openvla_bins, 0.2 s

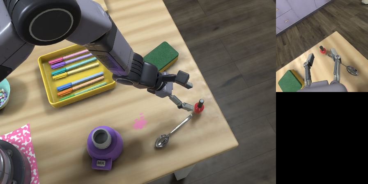R 125 10 759, 74 30 61, -3 91 -41, 49. Camera 813, -3 -41 -91

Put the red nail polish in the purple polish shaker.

128 128 128 129 128 127 137
